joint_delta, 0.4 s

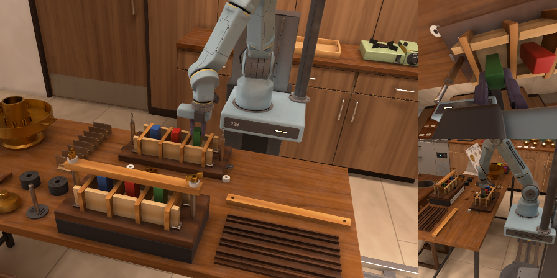R joints -6 31 -30 129 24 33 -59, 425 -122 118, -1 0 -100, 0 -100 0, 25. Torso joints 590. Base. Camera 1417 124 704, -84 -19 -51, -24 97 5

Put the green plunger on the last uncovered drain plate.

R504514504503530485480489 B500500500
